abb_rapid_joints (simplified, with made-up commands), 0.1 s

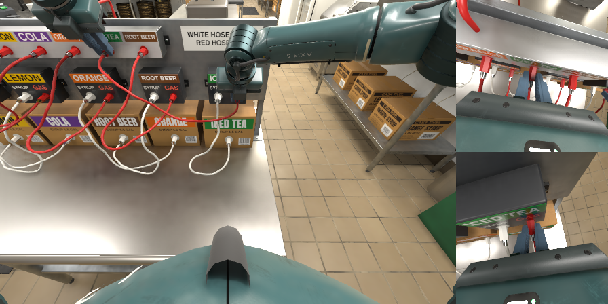R joints 110 12 -112 79 -101 63 -107, 619 -29 227, 57 0 -82, 0 -100 0, 12. L joints 124 47 -111 79 -84 70 -149, 618 311 361, 54 -1 -84, -1 -100 1, 14. Torso joints 345. Base. Head 0 46. Camera 108 0 514, 70 0 -72, 0 -100 0
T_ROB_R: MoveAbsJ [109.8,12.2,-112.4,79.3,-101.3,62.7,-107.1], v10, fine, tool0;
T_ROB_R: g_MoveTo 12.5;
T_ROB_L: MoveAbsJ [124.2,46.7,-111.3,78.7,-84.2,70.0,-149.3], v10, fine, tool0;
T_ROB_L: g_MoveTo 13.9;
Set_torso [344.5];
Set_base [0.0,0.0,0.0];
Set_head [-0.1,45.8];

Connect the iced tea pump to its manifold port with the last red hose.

T_ROB_R: MoveAbsJ [109.8,12.2,-112.3,79.3,-100.7,63.1,-107.4], v20, fine, tool0;
T_ROB_R: g_MoveTo 0.2;
T_ROB_L: MoveAbsJ [120.8,48.6,-107.8,75.1,-79.2,65.5,-151.6], v150, fine, tool0;
T_ROB_L: g_MoveTo 0.4;
Set_base [-0.1,0.0,0.0];
Set_head [-0.2,45.7];
